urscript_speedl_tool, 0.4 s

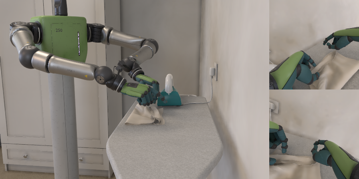R 57 280 1115, 43 88 18, 86 -34 -39, 0, tips 33 79 94, 29 110 121, 6 40 65, -10 37 60, -22 38 57. L 64 281 1231, 5 91 -41, -88 23 41, 12, tips 15 -28 124, 15 -66 126, 7 -44 74, -10 -40 66, -21 -39 60. Camera 1219, 0 18 98, 100 1 0

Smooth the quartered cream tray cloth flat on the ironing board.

speedl(in_tool([-0.029, -0.009, 0.005, 0.24, -0.22, 0.12]), a=5) # right
rq_move(255) # right
set_thumb([0.000, 0.000, 0.000]) # right
set_index([0.000, 0.000, 0.000]) # right
set_middle([0.000, 0.000, 0.000]) # right
set_ring([0.000, 0.000, -0.002]) # right
set_little([-0.001, 0.001, -0.004]) # right
speedl(in_tool([0.000, 0.000, 0.000, 0.00, 0.00, 0.00]), a=5) # left
rq_move(224) # left
set_thumb([0.000, 0.000, 0.000]) # left
set_index([0.000, 0.000, 0.000]) # left
set_middle([0.000, 0.000, 0.000]) # left
set_ring([0.000, 0.000, 0.000]) # left
set_little([0.000, 0.000, 0.000]) # left
